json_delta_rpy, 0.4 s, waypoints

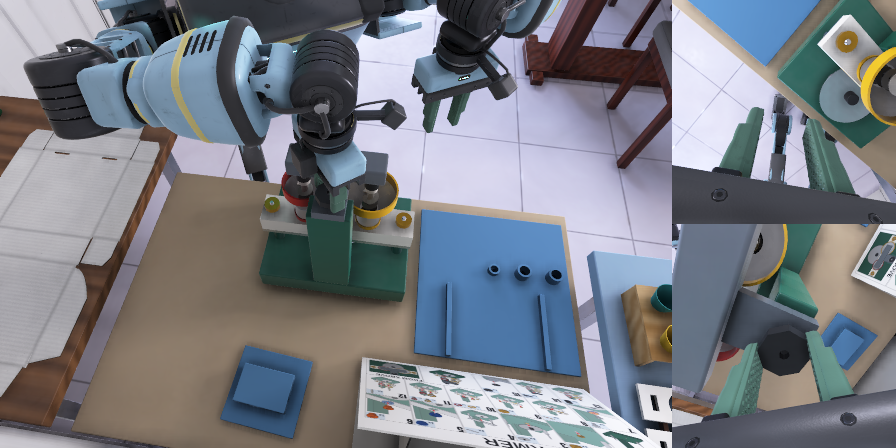R 521 -58 352, 0 0 -100, 99 12 0, 38. L 452 166 343, 0 0 -100, -4 -100 0, 35. Base. Camera 859 -180 871, -47 18 -86, 38 93 -1

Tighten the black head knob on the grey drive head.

{"right": {"position": {"x": 0.2, "y": 0.0, "z": -0.1}, "rotation": {"roll": 0.3, "pitch": 0.0, "yaw": -48.9}, "grip": 0.26}, "left": {"position": {"x": -0.1, "y": -0.2, "z": 0.7}}, "base": {"forward": 0.0, "left": 0.1, "turn_left": 0.0}}
